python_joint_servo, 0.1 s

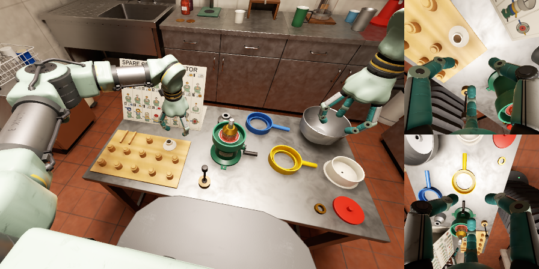R joints 109 50 -99 97 -116 115 35, 503 -300 1069, 0 0 -100, -89 45 0, 54, tips 0 -35 147, 30 17 147, -30 17 146. L joints 87 36 -97 92 -123 99 15, 534 193 909, 0 0 -100, 98 -19 0, 66, tips 0 41 147, 36 -20 146, -36 -21 147. Torso joints 381. Base. Head 11 50. Camera 102 14 1411, 63 12 -77, 19 -98 0
right.servo_j([1.899, 0.880, -1.730, 1.695, -2.018, 2.000, 0.610])
right.gripper.move(0.054)
right.move_thumb(0.000, -0.035, 0.147)
right.move_index(0.030, 0.017, 0.147)
right.move_middle(-0.030, 0.017, 0.146)
left.servo_j([1.526, 0.625, -1.686, 1.608, -2.139, 1.719, 0.266])
left.gripper.move(0.066)
left.move_thumb(0.000, 0.041, 0.147)
left.move_index(0.036, -0.020, 0.146)
left.move_middle(-0.036, -0.021, 0.147)
torso.move(0.381)
base.move(0.000, 0.000, 0.000)
head.move(0.187, 0.874)

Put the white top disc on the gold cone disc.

left.servo_j([1.437, 0.695, -1.701, 1.586, -2.171, 1.619, 0.226])
left.move_middle(-0.035, -0.020, 0.147)
